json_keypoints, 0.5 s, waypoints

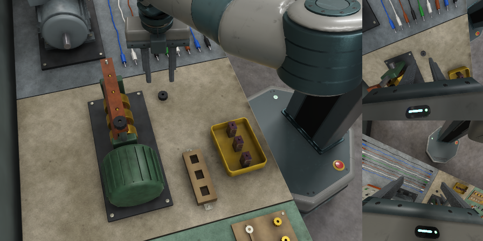R 323 -301 398, 0 0 -100, 0 100 0, 128. L 559 -104 99, 0 1 -100, -89 46 0, 43. Camera 809 380 763, -29 -45 -85, -85 52 2
{"right": {"points": [323.0, -301.3, 518.5, 322.5, -375.0, 398.3, 322.8, -227.0, 398.7]}, "left": {"points": [558.8, -104.5, 219.4, 531.3, -89.2, 99.4, 586.9, -118.3, 99.4]}}

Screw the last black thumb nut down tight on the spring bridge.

{"right": {"points": [322.6, -300.9, 518.6, 322.4, -374.7, 398.5, 322.6, -226.7, 398.8]}, "left": {"points": [550.9, -109.9, 176.6, 520.7, -101.1, 56.6, 581.0, -118.5, 56.6]}}
